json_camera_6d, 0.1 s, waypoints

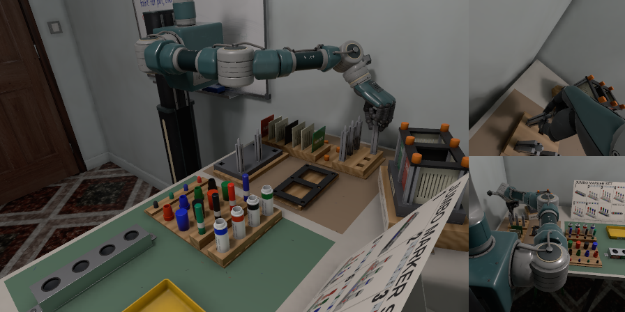R 418 -86 910, 8 89 46, 72 26 -64, 4, tips 15 32 124, 16 59 125, 6 44 72, -10 40 64, -21 39 57. Base. Camera 490, -8 -88 -46
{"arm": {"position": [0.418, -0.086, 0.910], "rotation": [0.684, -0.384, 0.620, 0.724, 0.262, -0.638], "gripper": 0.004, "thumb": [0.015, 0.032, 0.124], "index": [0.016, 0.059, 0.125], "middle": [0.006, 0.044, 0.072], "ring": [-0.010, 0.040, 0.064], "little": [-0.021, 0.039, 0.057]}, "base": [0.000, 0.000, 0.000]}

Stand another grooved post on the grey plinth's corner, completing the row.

{"arm": {"position": [0.416, -0.102, 0.902], "rotation": [0.684, -0.383, 0.620, 0.725, 0.261, -0.638], "gripper": 0.000, "thumb": [0.016, 0.040, 0.122], "index": [0.017, 0.052, 0.123], "middle": [0.006, 0.044, 0.069], "ring": [-0.010, 0.040, 0.061], "little": [-0.020, 0.039, 0.054]}, "base": [0.000, 0.000, 0.000]}
